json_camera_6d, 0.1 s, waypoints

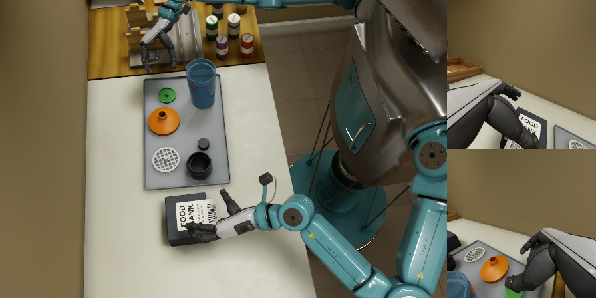R -186 -244 1220, 21 91 36, -95 27 -13, 36, tips 15 12 125, 15 82 126, 6 44 75. L -39 146 983, -60 -24 76, 67 -67 32, 96, tips 15 12 123, 21 -106 124, 4 -106 125. Base. Camera 1119, 0 -44 -90
{"right": {"position": [-0.186, -0.244, 1.220], "rotation": [0.219, 0.317, -0.923, -0.952, 0.275, -0.132], "gripper": 0.036, "thumb": [0.015, 0.012, 0.125], "index": [0.015, 0.082, 0.126], "middle": [0.006, 0.044, 0.075]}, "left": {"position": [-0.039, 0.146, 0.983], "rotation": [-0.428, -0.704, -0.566, 0.673, -0.667, 0.320], "gripper": 0.096, "thumb": [0.015, 0.012, 0.123], "index": [0.021, -0.106, 0.124], "middle": [0.004, -0.106, 0.125]}, "base": [0.000, 0.000, 0.000]}

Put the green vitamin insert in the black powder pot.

{"right": {"position": [-0.186, -0.236, 1.236], "rotation": [0.216, 0.310, -0.926, -0.954, 0.267, -0.133], "gripper": 0.036, "thumb": [0.015, 0.012, 0.125], "index": [0.015, 0.082, 0.126], "middle": [0.006, 0.044, 0.075]}, "left": {"position": [-0.039, 0.155, 1.001], "rotation": [-0.423, -0.708, -0.565, 0.676, -0.662, 0.324], "gripper": 0.096, "thumb": [0.015, 0.012, 0.123], "index": [0.021, -0.106, 0.124], "middle": [0.004, -0.106, 0.125]}, "base": [0.000, -0.001, 0.000]}
